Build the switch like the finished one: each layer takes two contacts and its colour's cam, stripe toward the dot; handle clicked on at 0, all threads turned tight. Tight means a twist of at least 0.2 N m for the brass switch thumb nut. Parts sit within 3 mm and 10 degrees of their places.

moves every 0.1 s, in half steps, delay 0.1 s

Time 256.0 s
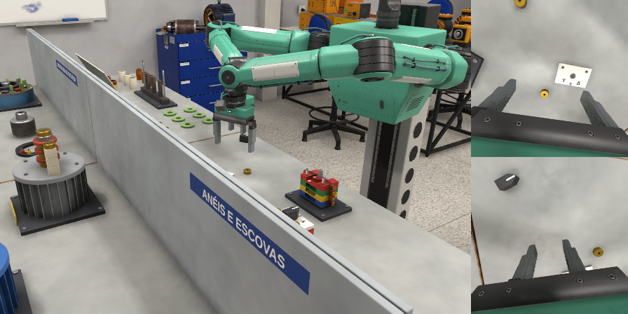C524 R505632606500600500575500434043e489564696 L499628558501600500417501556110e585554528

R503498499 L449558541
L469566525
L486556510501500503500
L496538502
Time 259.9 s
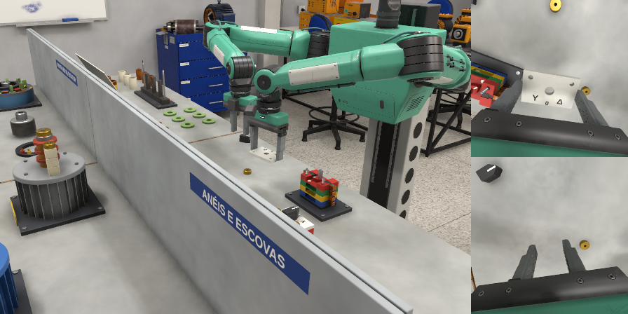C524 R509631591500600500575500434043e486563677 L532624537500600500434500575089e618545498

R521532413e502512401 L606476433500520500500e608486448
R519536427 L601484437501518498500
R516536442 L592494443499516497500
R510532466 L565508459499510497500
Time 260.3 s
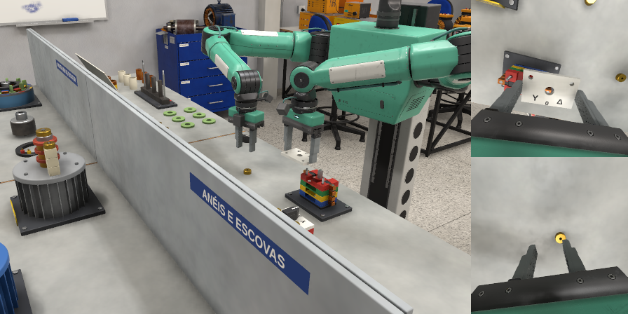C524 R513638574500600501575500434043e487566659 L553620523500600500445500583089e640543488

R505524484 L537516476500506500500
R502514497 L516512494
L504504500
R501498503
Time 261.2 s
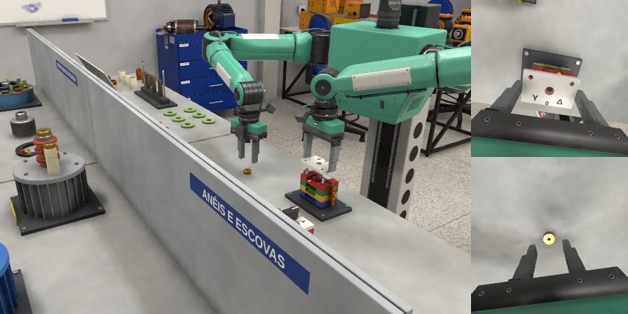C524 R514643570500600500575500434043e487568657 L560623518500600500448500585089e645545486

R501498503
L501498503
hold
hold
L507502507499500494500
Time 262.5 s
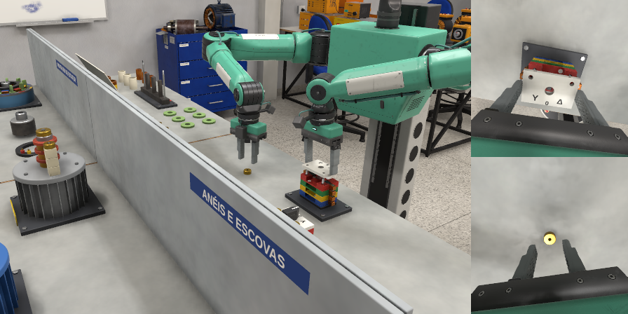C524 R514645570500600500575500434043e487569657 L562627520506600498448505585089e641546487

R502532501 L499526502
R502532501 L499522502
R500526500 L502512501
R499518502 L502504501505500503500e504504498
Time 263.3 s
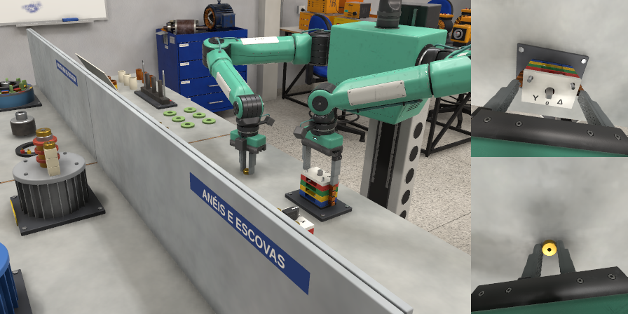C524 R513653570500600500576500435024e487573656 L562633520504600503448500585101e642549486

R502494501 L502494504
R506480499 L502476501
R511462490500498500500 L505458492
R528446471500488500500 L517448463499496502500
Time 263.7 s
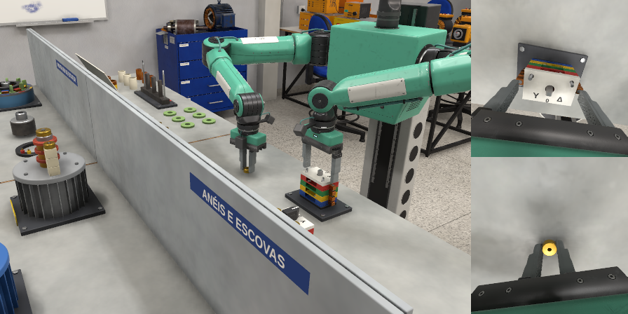C524 R514650569500600500576500435024e487572655 L562628520504600503448500585101e644548486

R548434448500476500500e514464442 L529450430499490502476
R565434430500466500500 L538470401498484503500
R573440421500458500500 L546494382498482503460e571510486
R576444416500454500500 L548510374498480503474e567512489
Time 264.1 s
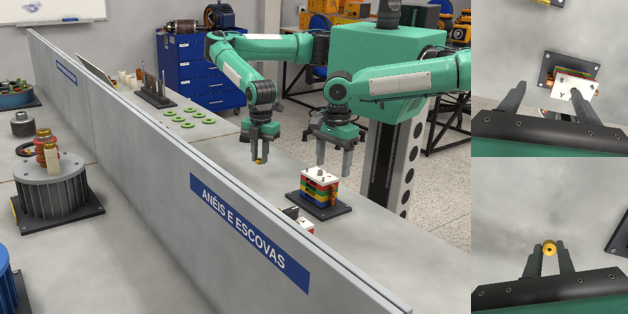C524 R527636555500600501589500455024e492565640 L570622500502600502440500580055e658547483

R574446415499454502500 L548516378496478502489
R575446417497454501500 L545522386496478502500
R574448419498456499500 L539530399496480502500
R571456424500456500500 L527532429499484502500
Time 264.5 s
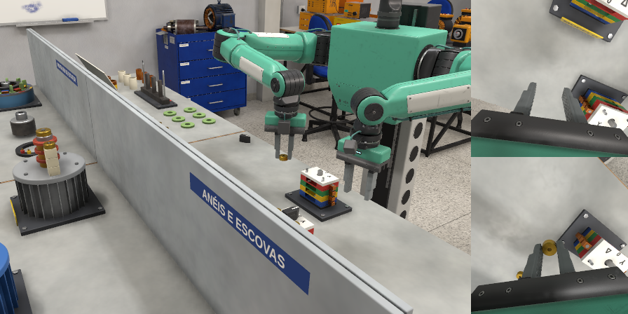C524 R542625537500600500599500487024e502561620 L579627475500600500428500569044e670552482

R563470432500458500500 L515530462500490500500
R546490451498468499500 L506518487498494499500
R526508474497480501500
R510508492
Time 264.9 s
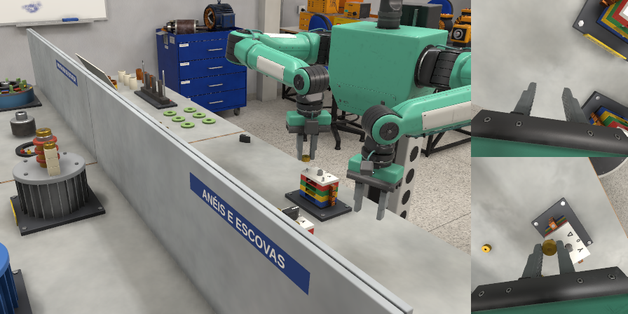C524 R552623525500600500599500512024e511561608 L581632469500600500424500565044e671554481

R503502499
hold
hold
hold
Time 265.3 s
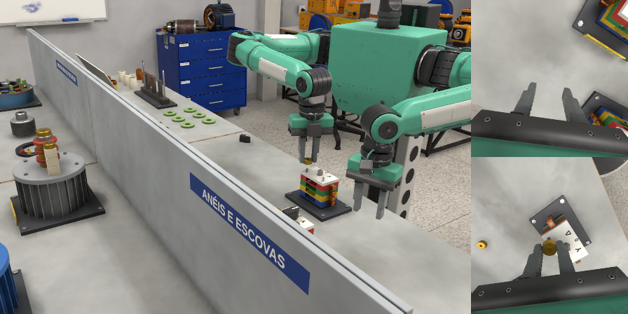C524 R553623525500600500599500512024e511561608 L581632470500600500424500565044e671554481

hold
R500498504 L500496504
R498498506 L498496506
hold
hold
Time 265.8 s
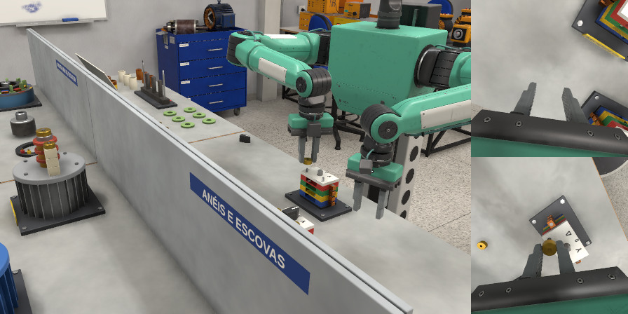C524 R553623525500600500599500512024e511561608 L581632470500600500424500565044e671554481

hold
R501508503
R501518503
R501522503
R501520503
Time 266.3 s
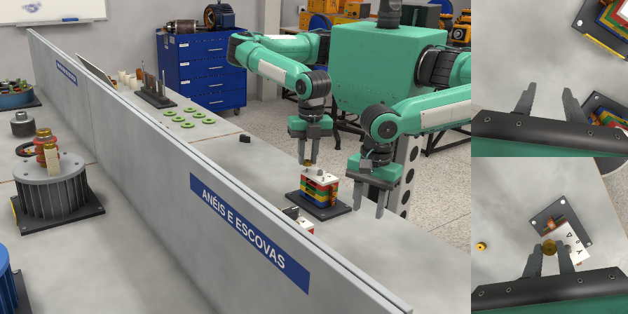C524 R553626525500600500599500512024e511563608 L581632470500600500424500565044e671554481

R501516503
R501510503500504500500
R501506503500528500500
R498500503500556500500
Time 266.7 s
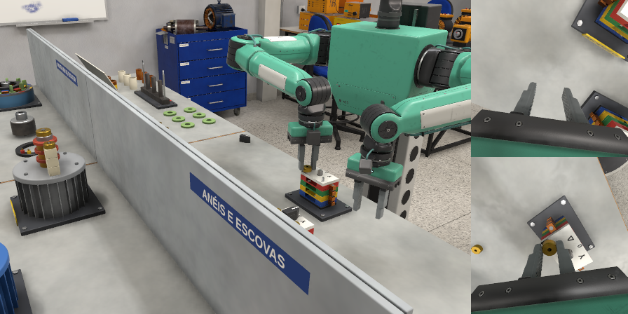C524 R553629525500600500600500509024e511564608 L581632470500600500424500565044e671554481

R498500503500586500500
R498500503501606498500e503490499
R498502503501614498500 Le493498500
R498502503500616500500
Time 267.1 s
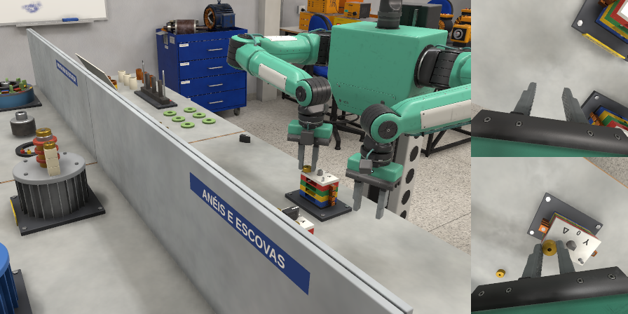C524 R553629525500600500585500447024e511562607 L581632470500600500424500565044e670554481

R498502503500618500500
R498502503500618500500
R498502503500616500500
R498500503500616500500
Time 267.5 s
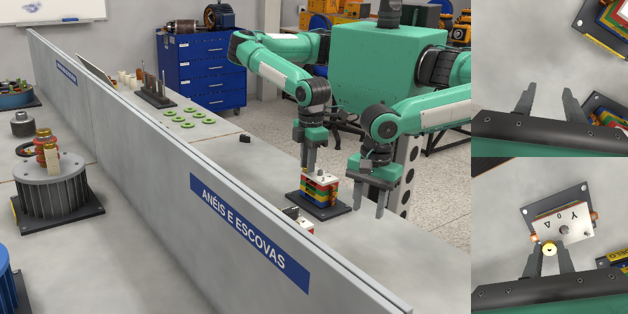C524 R553629525500600500516500401024e512560607 L581632470500600500424500565044e670554481

R498502503500618500500
R498502503500618500500
R498502503500616500500
R498502503500616500500
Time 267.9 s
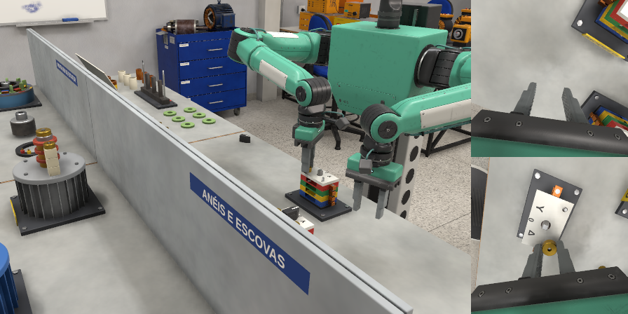C524 R553629525500600500436500423024e512558607 L581632470500600500424500565044e670554481

R498502503501616498500
R500502504501618498500e507484497
R500502504500618500500
R500502504500618500500
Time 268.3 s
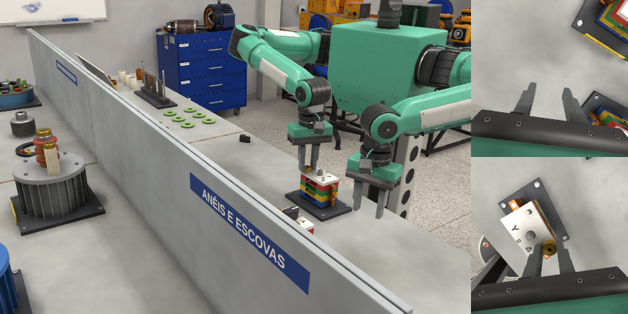C524 R553629525500600500400500498024e513554607 L581632470500600500424500565044e670554481

R500502504501616498500
R500502504501616498500
R500502504500616500500
R500502504500618500500
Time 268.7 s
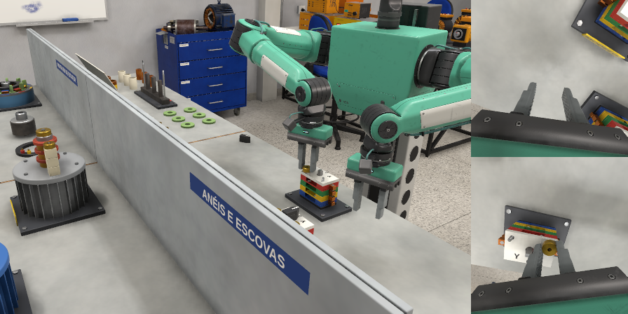C524 R553629525500600500432500574024e514550607 L581632470500600500424500565044e670554481

R500502504501618498500
R500502504501616498500
R500502504500616500500e514478493
R501502503500614500500
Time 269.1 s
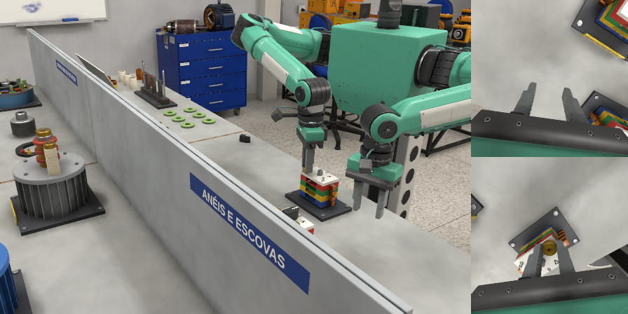C524 R553629525500600500511500599024e516546606 L581632470500600500424500565044e670554481

R501502503500598500500
R501502503500576500500
R501502503501544498500
hold
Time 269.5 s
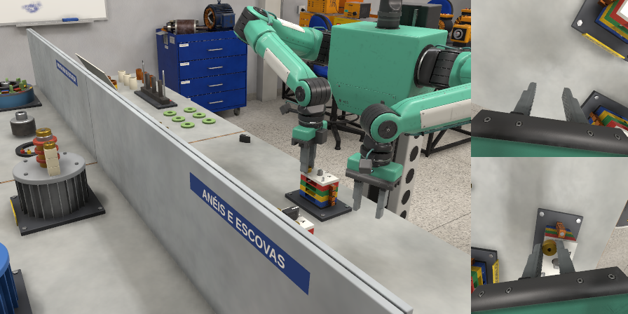C524 R553629525500600500569500573024e518542606 L581632470500600500424500565044e670554481

hold
R501502503500500500510
R501502503500500500507
hold
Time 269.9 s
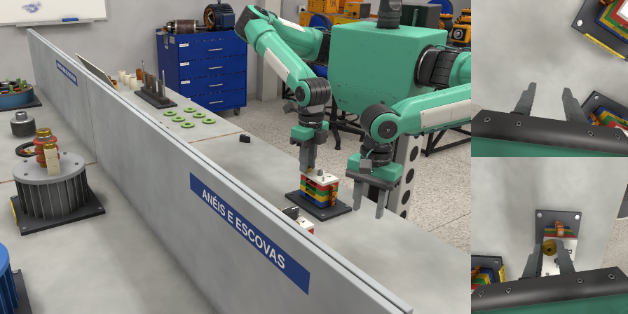C524 R553630525500600500571500571034e518542606 L581632470500600500424500565044e670554481

hold
R500496504500494500500
R500496504500466500500
R501498503500432500500
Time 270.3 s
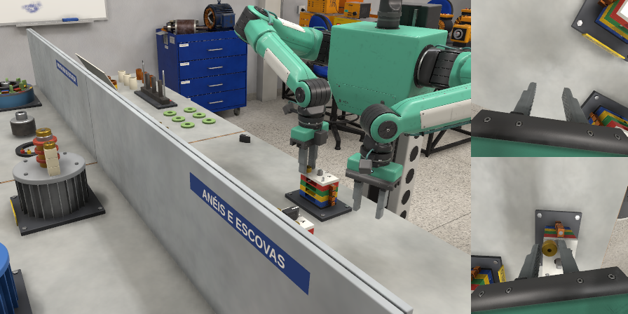C524 R553630525500600500567500574031e518543606 L581632470500600500424500565044e670554481

R501500503500402500500
R501498503500386500500
R501498503498380499500
R499498502497380501500
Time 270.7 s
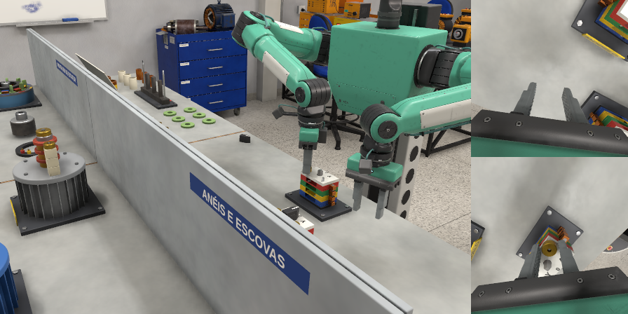C524 R553630525500600501500499600031e515548606 L581632470500600500424500565044e670554481

R500498504499380502500
R501498503499378502500e497518498
R501498503500378500500
R501498503500378500500
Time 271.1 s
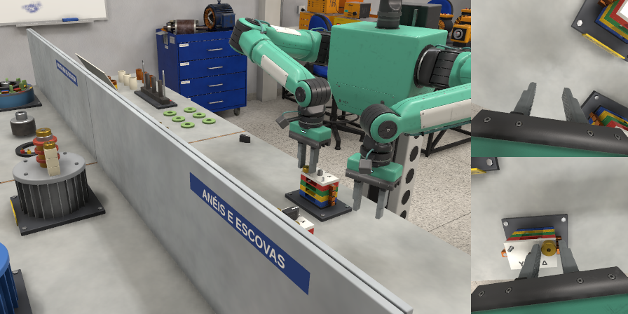C524 R553630525500600500423500563031e514552607 L581632470500600500424500565044e670554481

R501498503500378500500
R501498503498378499500
R501500503498378499500
R499498502497380501500
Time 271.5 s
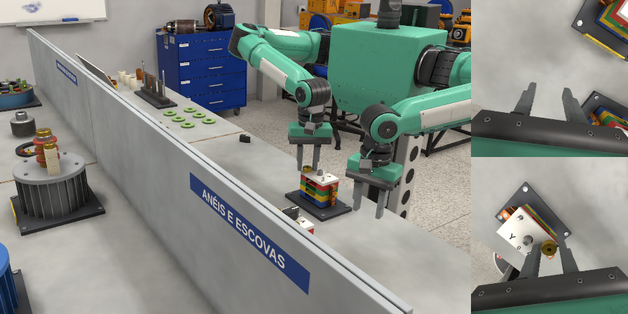C524 R553630525500600500402500479031e512557607 L581632470500600500424500565044e670554481

R499498502499380502500e500514496
R501498503499380502500
R501498503500378500500
R500498504500378500500
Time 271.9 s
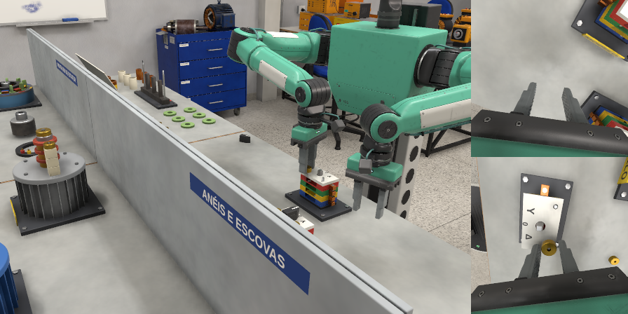C524 R553630525500600500455500411031e512560607 L581632470500600500424500565044e670554481

R500498504500380500500
R501498503500380500500
R501498503500380500500e502508497
R501498503497382501500
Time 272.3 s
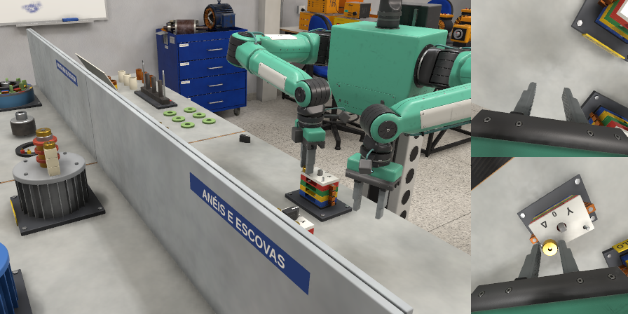C524 R553630525500600500541500409031e511562607 L581632470500600500424500565044e670554481

R501498503497392501500
R501498503500410500469
R501498503502448501500
R501500503500482500500
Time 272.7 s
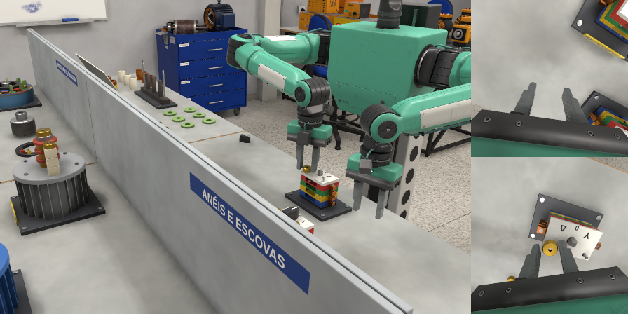C524 R553630525500600500591500459031e511563608 L581632470500600500424500565044e670554481

hold
hold
hold
hold
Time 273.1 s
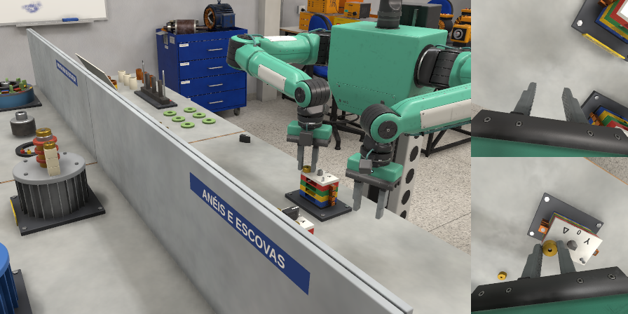C524 R553630525501600500592499462022e511564608 L581632470500600500424500565044e670554481

hold
R498498503500504500500
R498498503500528500500
R498498503502558501500
R498498503502586501500
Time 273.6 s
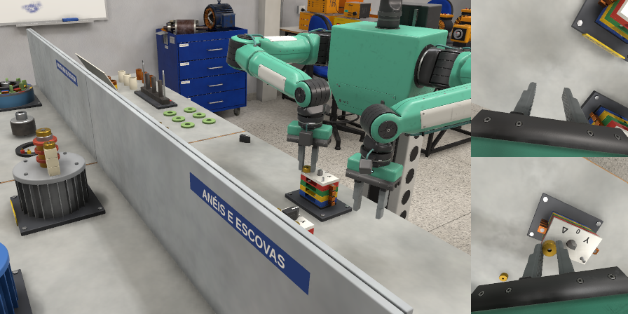C524 R553630525501600500586499449022e511563608 L581632470500600500424500565044e670554481

R498498503500606500500
R498498503500614500500e504486498
R498498503502616501500
R498498503500618500500
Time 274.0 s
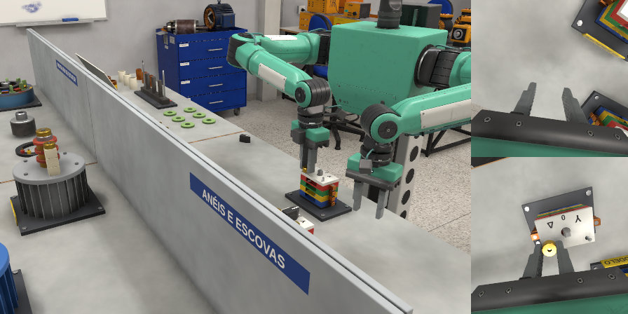C524 R553630525500600500528500404022e511561607 L581632470500600500424500565044e670554481

R498498503500618500500
R498498503500616500500
R498498503500616500500
R498498503501616498500
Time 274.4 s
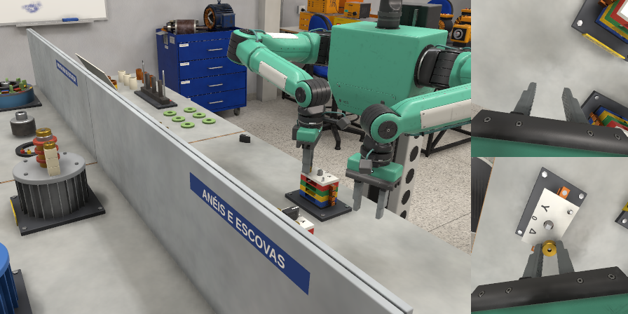C524 R553630525500600499446499416022e512559607 L581632470500600500424500565044e670554481

R498498503501616498500
R498498503501616498500e508482495
R500498504503616499500
R500498504503616499500
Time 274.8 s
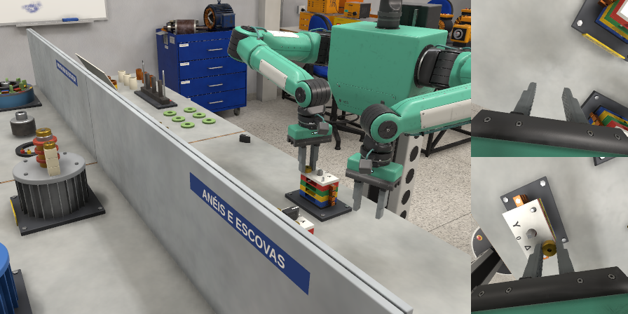C524 R553630525500600500401500485022e513555607 L581632470500600500424500565044e670554481

R500498504500616500500
R500498504500616500500
R500498504500614500500
R500498504500614500500
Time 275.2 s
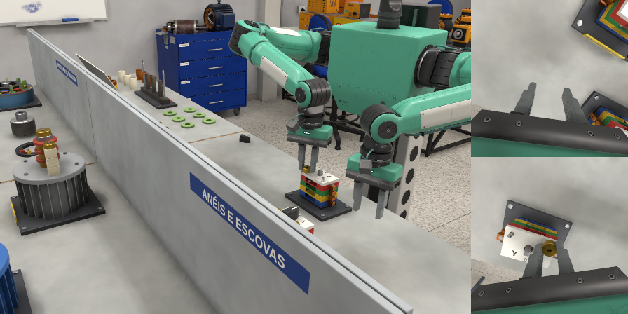C524 R553630525500600500424500565022e514552607 L581632470500600500424500565044e670554481

R500498504501614498500
R500498504501616498500
R500498504501616498500
R500498504502616501500e514478493
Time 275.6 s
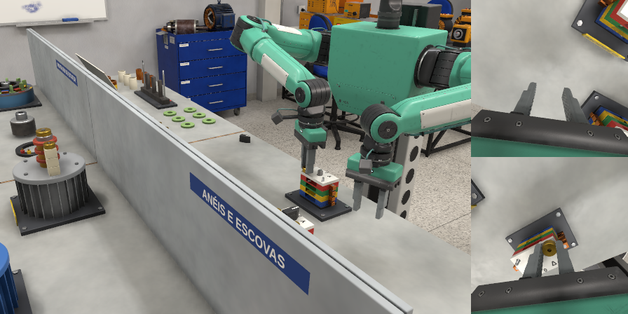C524 R553630525500600500498500600022e515548606 L581632470500600500424500565044e670554481

R500498504503612499500
R501498503501596498500
R501498503500574500500
R500498504500542500500
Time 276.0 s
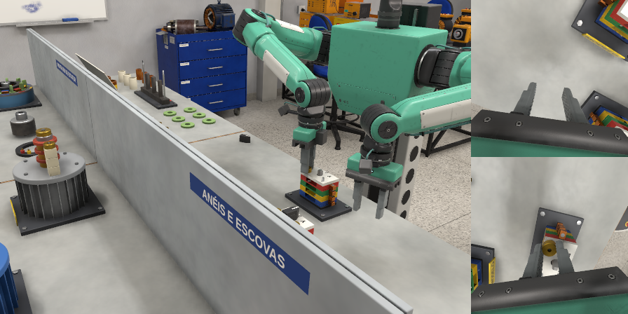C524 R553630525500600500567500574022e518543606 L581632470500600500424500565044e670554481

hold
hold
hold
R501498503500500500510
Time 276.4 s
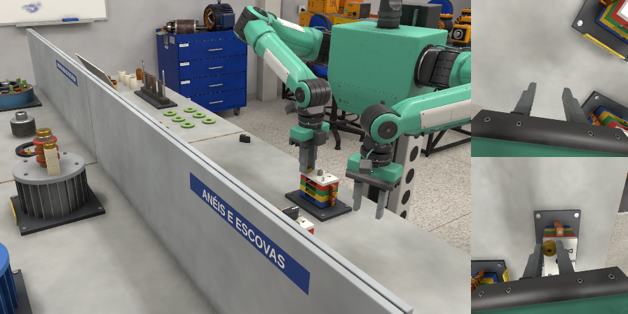C524 R553630525500600500576500565022e518543606 L581632470500600500424500565044e670554481

R501498503500500500508
hold
R501498503
R501498503500482500500
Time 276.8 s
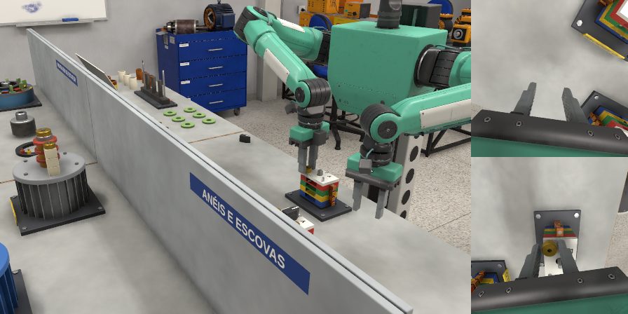C524 R553630525500600500576500565030e518543606 L581632470500600500424500565044e670554481

R501498503500452500500
R501498503500420500500
R498498503500396500500
R501498503500384500500
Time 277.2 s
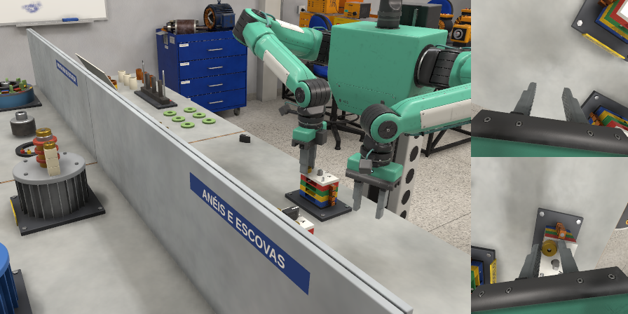C524 R553630525500600500542500591030e516547606 L581632470500600500424500565044e670554481

R501498503499380502500e494522498
R501498503497378501500
R501498503498378499500
R500498504500378500500
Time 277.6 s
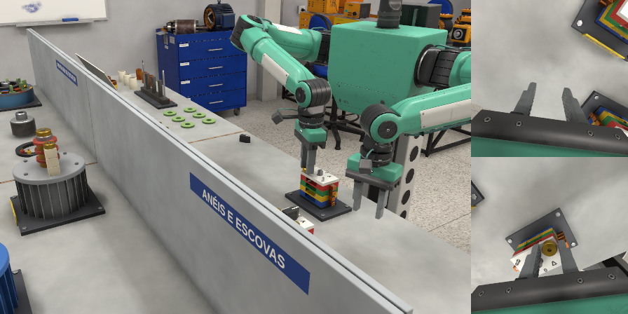C524 R553630525500600500456500590030e514551607 L581632470500600500424500565044e670554481

R499498502499378502500
R501498503499380502500
R501498503500378500500
R501498503500378500500e498516499
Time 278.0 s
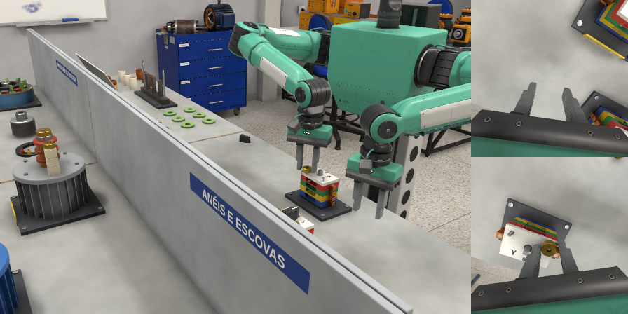C524 R553630525500600500402500522030e513556607 L581632470500600500424500565044e670554481

R499498502498380499500
R501498503498380499500
R500498504500380500500
R501498503499378502500
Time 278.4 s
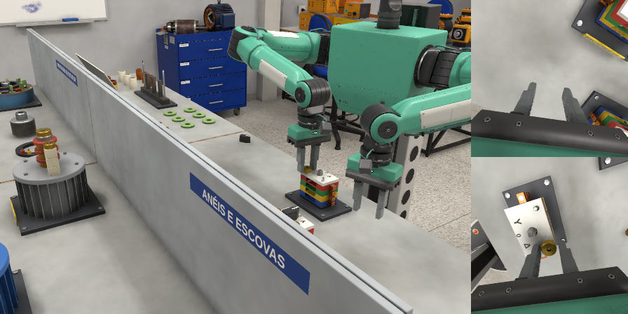C524 R553630525500600500421500438030e512559607 L581632470500600500424500565044e670554481

R501498503497378501500
R501500503500378500500e499514497
R501498503500380500500
R501498503500380500500
